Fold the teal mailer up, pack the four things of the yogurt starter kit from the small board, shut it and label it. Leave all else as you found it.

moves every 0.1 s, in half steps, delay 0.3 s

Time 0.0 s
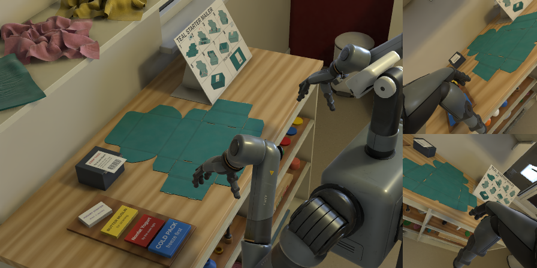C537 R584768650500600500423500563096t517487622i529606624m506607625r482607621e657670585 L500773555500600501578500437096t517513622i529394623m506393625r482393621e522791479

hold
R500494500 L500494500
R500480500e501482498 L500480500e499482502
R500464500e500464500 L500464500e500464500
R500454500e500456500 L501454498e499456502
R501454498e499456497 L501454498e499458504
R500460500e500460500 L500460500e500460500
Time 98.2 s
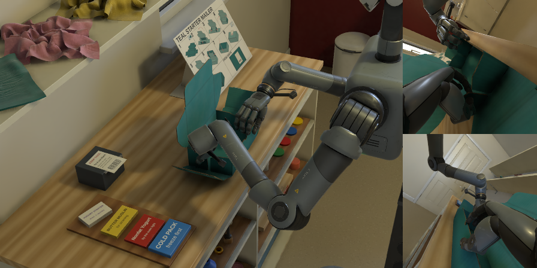C537 R530794647471585457449448432061t517508623i527585624m506586625r484587621e640778677 L485800622465590524456507410000t518465608i524450608m506455563r486457557e546770523

R519440521513498492500t501505500i500497500r500498500
R504448554514496490500t501509501i499495500m500495500r500495500
R489464587513492492500 L500508500
R479470605513488492500t500506500 L500508500498500499500
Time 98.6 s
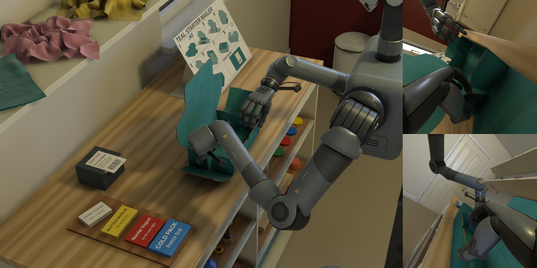C537 R534784651474589462448454428060t517507623i527583624m506583625r484583621e642775681 L485800621464590524456507411000t518465608i524450608m506455563r486457557e546770523

R477470610514488490500t500504500 Lt503488495i499513489
R480470615514490490500t500502500i500498500m500499500 L499508502
R485474617513490492500t500510499i499493499m500496499
R502494618497492501500t500503500i500499500m500499500
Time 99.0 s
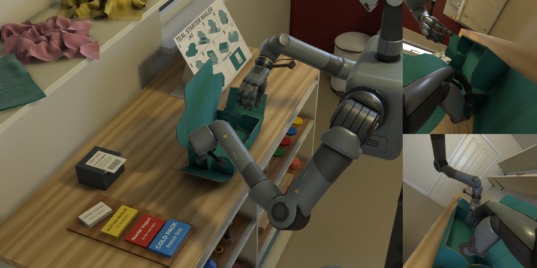C537 R531777674483594470452465420049t517514624i526579625m506579625r485579621e632767693 L485800621464590524456506410000t518465607i524450608m506455563r486457557e546770523

R523518619482496511500t500499500i500502500m500501500
R538544611470498516500
R541562595465500518500
R528584562470500516500
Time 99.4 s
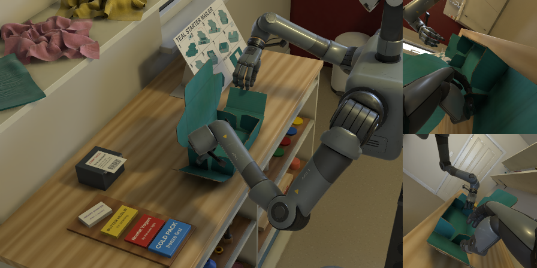C537 R533778700482591463457459420044t517517624i526577624m506578624r485579621e625759699 L485800621464590524456506410000t518465607i524450608m506455563r486457557e546770523

R514596530480500510500
R497574495490500505500
R484538470495502503500
R478500457 L501508498
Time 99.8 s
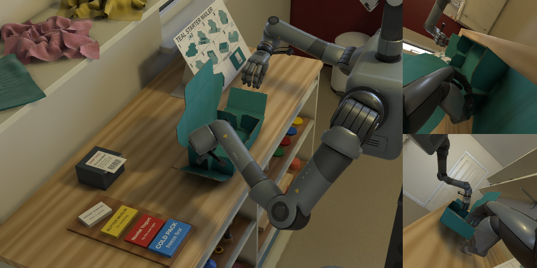C537 R538793710473579446463439430047t517515624i526578624m506579624r485579621e621760697 L486800622464590524456506410000t518465607i524451608m506455563r486457557e546770523

R477476455501500498500t500499500i500502500m500501500r500501500
R477476455
R477486455t500497500i500503500m500503500r500503500
R473490445t500496500i500503500m500504500r500503500
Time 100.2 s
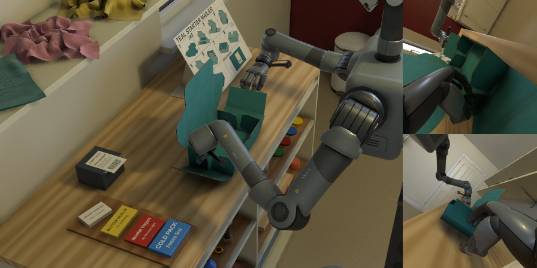C537 R534794701472578444463438431048t517515624i526579624m506579624r485579621e621763694 L486800622464590524456506410000t518465607i524450608m506455563r486457557e546770523

R468486435t500497500
R467486433t500496500i500504500m500505500r500504500
R466492435497500501500t500498500i500502500r500502500
R462500435494500504500t500498500i500502500m500502500r500502500
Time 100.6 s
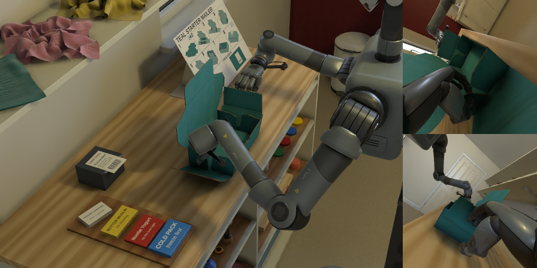C537 R528791689472578444462438431054t517511624i527582624m506583624r484582621e622767690 L486800622464590524456506410000t518465607i524450608m506455563r486457557e546770523

R459506438490500505500t500498500i500503500r500501500
R467510452495500503500
R480514464503500499500t500499500i500503501m500499500
R489514475512500495500i500501501
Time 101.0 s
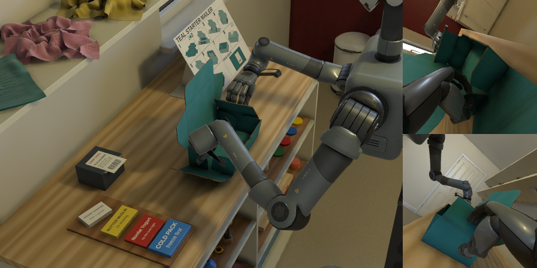C537 R520791675471575440464434434060t517509624i527584624m506586624r484585621e619770685 L486800622464590524456506410000t518465607i524450608m506455563r486457557e546770523

R493516483518500491500t500501500r500499500
R493516489520500490500t500507500i500496500m500499501
R495516490520500490500t501515499i499491499m500496500r500498500
R496516492518500495500t501511499i500494499m500497500r500495500 Li499512490
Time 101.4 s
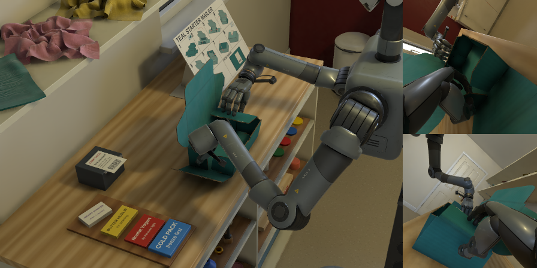C537 R517794670474581448462442428060t517509624i527586625m506585624r484585621e618771684 L486800622464590524456506410000t517465607i524450608m506455563r486457557e546770523

R498514493517500499500t500505500m500496500r501494500
R498516493518500502500t500503500r500495500
R499520491520502504500
R500518494521502507500
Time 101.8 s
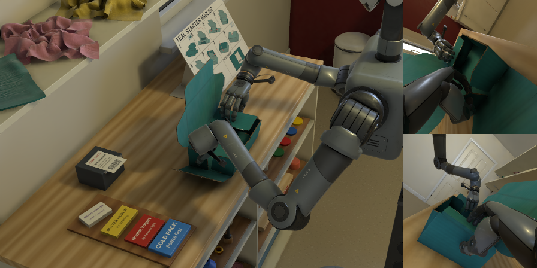C537 R517797670477588458460452422049t517516623i527581624m506582624r484580621e618770685 L486800622464590524456506410000t517465607i524450608m506455563r486457557e546770523

R502518494521500507500
R501518496523502507500t501506500i500496500m500498500r500496500
R501516496523502507500
R501510496515502505500m500497500
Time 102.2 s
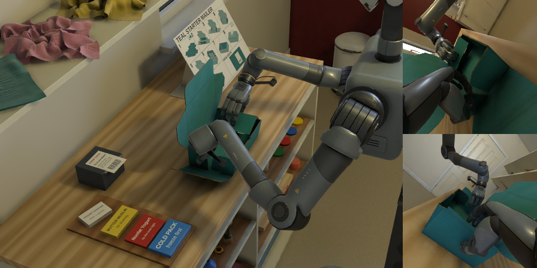C537 R517800669473592473461464416047t517516623i527580624m506580624r485578621e622771685 L486800622464590524456506410000t518465607i524450608m506455563r486457557e546770523

Rr500498500
hold
R500506500
R500508500502500501500i500497500
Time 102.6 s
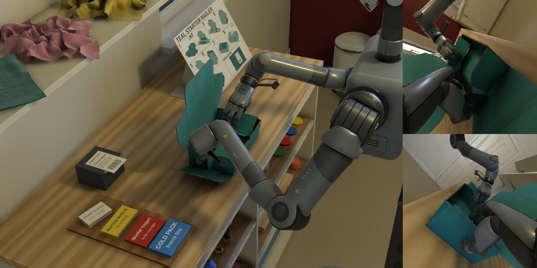C537 R517801669469594484461472413043t517518623i526578624m506577624r485574621e625772685 L486800622464590524456506410000t517465607i524450608m506455563r486457557e546770523

R501514503512500502500t500504499
R501522503524502504500
R502528501528504503500
R502532501528506503500t500502500i500495500
R503538503528508505500t500503500
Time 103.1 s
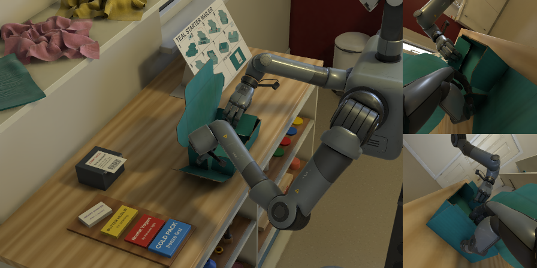C537 R517802670466594492461478411042t517520623i527579624m506578624r485573621e626772685 L486800622464590524456506410000t517465607i524450608m506455563r486457557e546770523

R504542506525508506500
R506544508520504502500i499493501
R506548513515502500500
R505552516510500501500 L497508503
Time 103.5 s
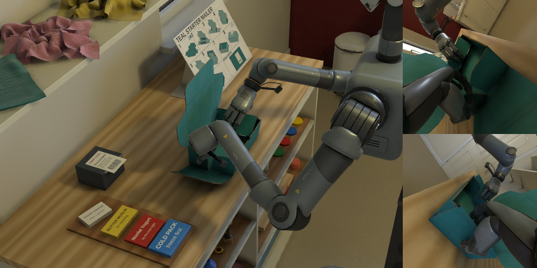C537 R517803669460591510457491410046t516518623i527582624m506579625r485573621e631774684 L486800621464590524456507410000t517464608i524450608m506455563r486457557e546770523

R506552521508500502500
R507552523510500503500
R507552523511500504500
R507550523514500502500
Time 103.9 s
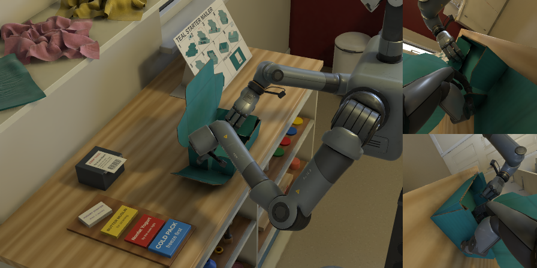C537 R518804669453587513458490410047t516518623i527584624m506580625r485573621e634774682 L486800621464590524456507410000t517464608i524450608m506455563r486457557e546770523

R508546526516502503500
R508544526516502503500
R507542525516502503500
R507540525515502500500
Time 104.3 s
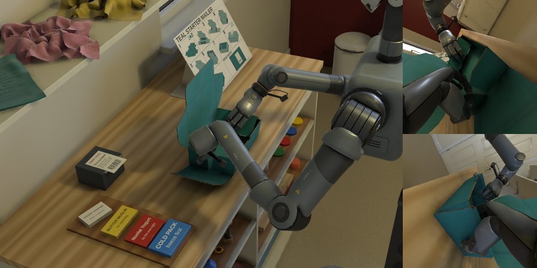C537 R518804670445582514459489409048t516520623i527587624m506582625r485573621e639775681 L486800621464590524456507410000t517464608i524450608m506455563r486457557e546770523

R507538525513502498500i499486500
R505538525512502495500
hold
R503538522511502493500
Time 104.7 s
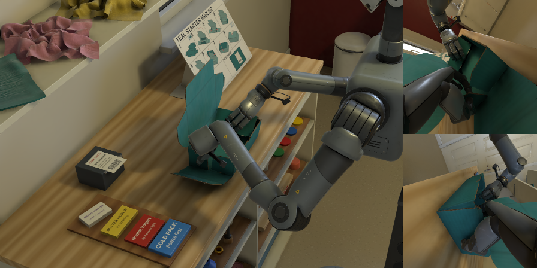C537 R519804670439577517460488409048t517522623i528590624m506583625r485573621e642776680 L486800621464590524456507410000t517464608i524450608m506455563r486457557e546770523

hold
hold
R496504505498500499500 L496504505t502488494i499512491
hold
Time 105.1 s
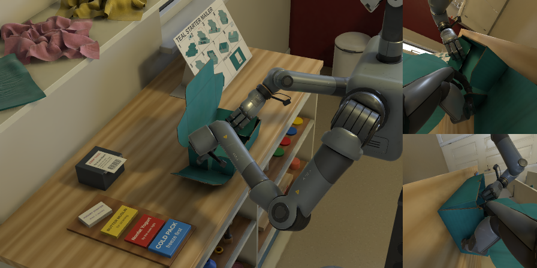C537 R519804670438576518460489409048t517522623i528591624m506583625r485573621e643776680 L486800621464590524456507410000t517464608i524450608m506455563r486457557e546770523

Rt501502500i499488500 L496504505500500500500
Rt501505499i499491500
R499508502505500497500t501506499 L499506497
R500512506505500497500t501508499i499490500m500499499 L499506497
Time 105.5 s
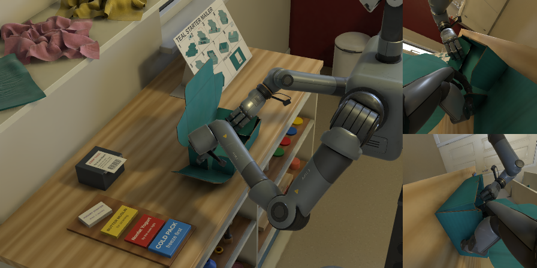C537 R518804671437576516460486409045t516520623i527585624m506577625r485573621e643776680 L486800622465590524456507411000t517464607i524450608m506455563r486457557e546770523

R502522513510502495500t501509499m500498500 L499506497
R503528518515502492500t501509499m500499500
R503528516513502494500i499489500m500497500
R501528515t501506499i499486499
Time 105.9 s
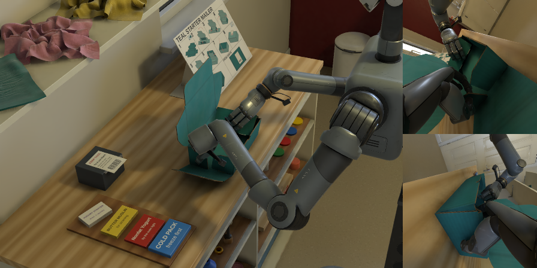C537 R518804671437576518460488409044t516521623i527585624m506577624r485573621e643776680 L486800622465590525456507411000t517464607i524450608m506455563r486457557e546770523

Ri499486500
hold
R501524515505502491500 L497506503
R495516515500500485500
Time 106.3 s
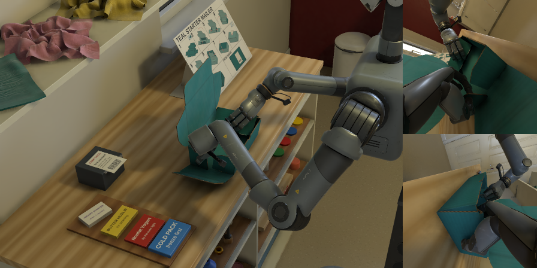C537 R518804671438575521460492409044t516522623i527586624m506578624r485573621e643776680 L486800622464590525456507411000t516464607i524450608m506455563r486457557e546770523

R491510514494496479500
R490500511479490472500
R491492508466486468500
R491488508466488470500t501510498 L493502502498500499500
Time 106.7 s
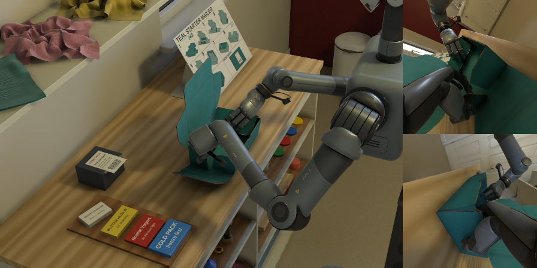C537 R518804672443580517461492408044t517521623i527585625m506577625r485573621e639774683 L486800622465590525456507411000t516464607i524450608m506455563r486457557e546770523

R494488504471492472500t500512498i499489499m500497499r500499500 L491500503497500497500
R495488503478496478500m500497499r500498500 L489496503
R497490503482496484500t500508499i500493499r500498500 L491496503499500497500t502492497i499508495
R497494501490498493500t500504499i500496499m500499500 L496498501t501498499i500502499
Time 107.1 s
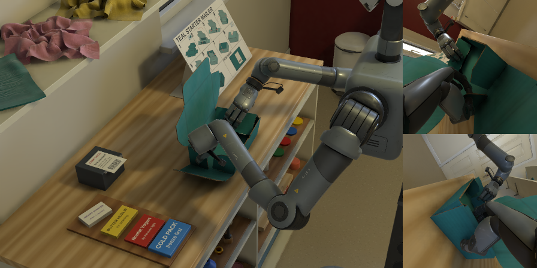C537 R517802672459591495465479409040t517521623i527580625m506575624r485573621e628770688 L485800622465591524456507410000t516464607i524450608m506455563r486457557e545770524

Rt500502500i500497500 L498500499t500501500i500499500
Rt500501500i500498500 Lt500501500i500498500
Rt500501500m500500501 Lt500502500i500498500
Rt500501500i500498500 Lt500503500i500498500
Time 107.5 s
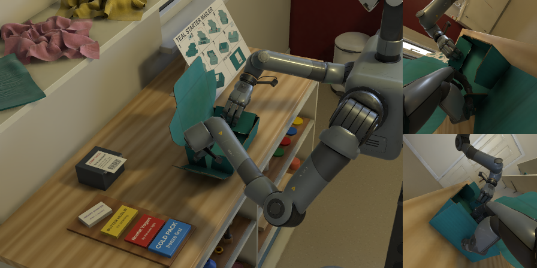C537 R517801672468594484464473411039t516521623i526578625m506575624r485571621e624769689 L484799623467591523456507410000t516465607i524450608m506455563r486457557e543769525

Rt500501500 Lt500507500i501491500m500501503r500501502
Rt500501500 Lt501505500i501490500m500500506r500502506
Rt500501500m500500499 L501498503t501501500m500500506r500502507
Li500497501m500500504r500501506
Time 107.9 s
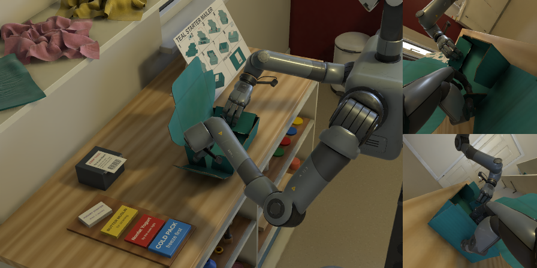C537 R517801672468594484464473411041t516519624i526578625m506575625r485571621e624769689 L483799623467591523456507410002t516469607i525445608m506455564r486457557e543769525

Rt500501500 Lt500502500i500495501m500500503r500500504
Rt500501500 L500500500m500502507
L498498499t500503500m500500508
L498496499t500505500i500496500m500500507
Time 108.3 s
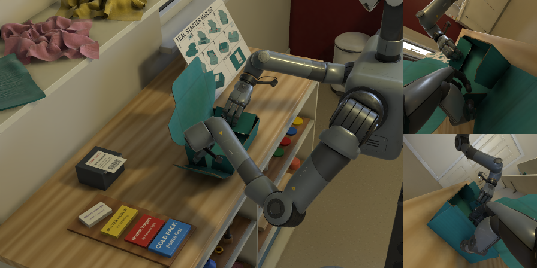C537 R517801672468594484464473411042t516518624i526578625m506575624r485571621e624769689 L484798623466591523456507410007t517470607i525438609m506456569r487459565e543769525

L500486500m500499506
L505460497t501507500i501494500m500499504
L512438495501492496500t500503500i500497500m500499500
L521434494504472493500t500507501i501493500m500500497
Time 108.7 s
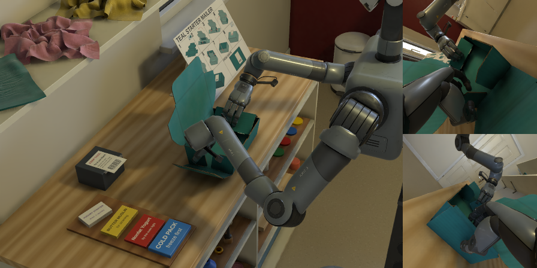C537 R517801672468594484464473411042t516518624i526578625m506575624r485571621e624769689 L484796623466591523456507410016t517476607i526431609m506456577r487459566e543769525

L525448493506452489500t500511506i501489506
L527464496509442486500t500511509i501490509
L526476498511436487500i500493507m500500499e555538511
L523484499511432487500i500496504
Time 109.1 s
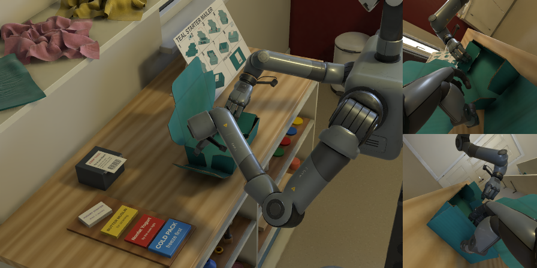C537 R517801672468594484464473411042t516518624i526578625m506575624r485571621e624769689 L487785621467592520470510405025t517482608i527425610m506456576r487459566e545770522

L523488499511432485500t500502502
L524490497511432485500
L522490497509430484500
L522492497509432486500
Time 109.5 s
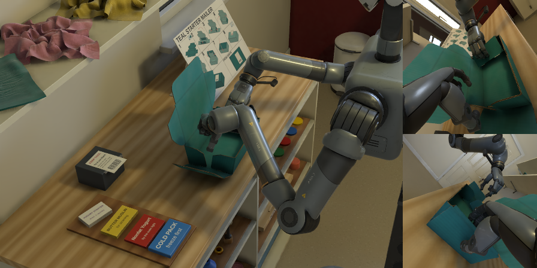C537 R517801672468594484464473411042t516518624i526578625m506575624r485571621e624769689 L493780620470595512519518404040t517492617i527415619m506456575r487459566e558778526

L521492499509436486500
L521494499509438486500e521510540
L520496498508442488500e500502525
L516496497506446487500e484496516
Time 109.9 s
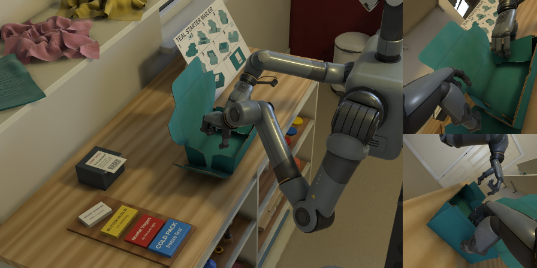C537 R517801672468594484464473411042t516518624i526578625m506575624r485571621e624769689 L498779619478597506567520428041t517493618i527414619m506456575r487459566e568783537

L512496495506456489500e475494511
L507498498502476494500e484496505
hold
L500500500500500500500
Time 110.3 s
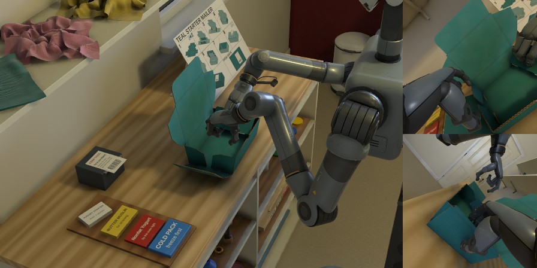C537 R517801672468594484464473411042t516518624i526578625m506575624r485571621e624769689 L502777618486599505592515464041t517493618i527414619m506456575r487459566e566783540

L500500500
hold
hold
R499502502 L502498501
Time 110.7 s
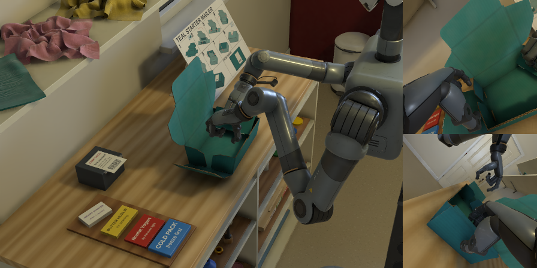C537 R517801672468594484464473411042t516518624i526578625m506575624r485571621e624769689 L502777618487599505594514470041t517493618i527414619m506456575r487459566e566783541

L504496499
R499502502 L505496497
L503498499
hold
hold
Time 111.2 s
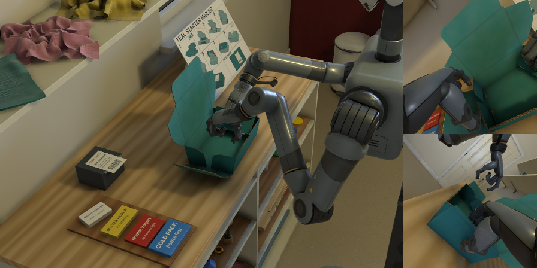C537 R517801672468594484464473411042t516518624i526578625m506575624r485571621e624768689 L503777618487599505594514470041t517493618i527414619m506456575r487459566e566783541

hold
Lt500502501i500496500m500500502r500501501
Lt500514503i502484498m500493516r500500509
Lt499531499i503469494m500465537r499485534
Lt500536490i503466489m500436534r496443546
Lt500528486i503474488m500426513r493416526
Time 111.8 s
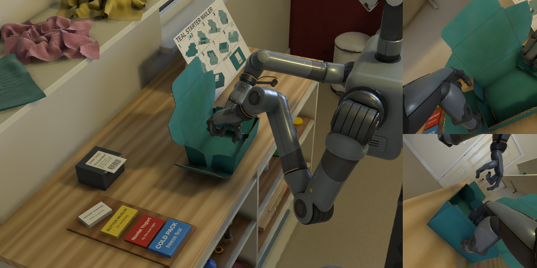C537 R517801672468594484464473411042t516518624i526578625m506575624r485571621e624768689 L503777618487599505594514470049t517497620i528408619m506455581r487460569e566783541

Lm500451497r494433503
Lm500477493
Lm500490495r499486493
Lt499513491i500499500
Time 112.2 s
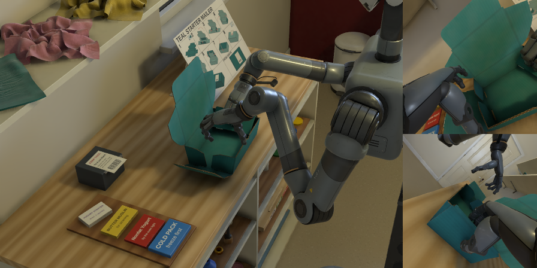C537 R517801672468594484464473411042t516518624i526578625m506575624r485571621e624768689 L503777618487599505594514470096t518520617i532372607m506379612r481383611e566783541

hold
Lt500503497r500499499
hold
hold
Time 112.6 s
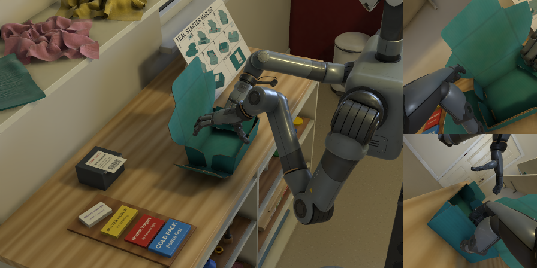C537 R517801672468594484464473411042t516518624i526578625m506575624r485571621e624768689 L503777618487599505594514470096t517536608i532370606m506369607r479369604e566783541

L500530506t500498501i500503503m500503503r500503503
L501562511t500494505i499508507m500508507r501508507
L501574509501500509500t500490509i499510509m500510509r501506505
L503568505505500518500t500496504i500501501m500500499r501505504
L504542501506500514500i500502501m500502501
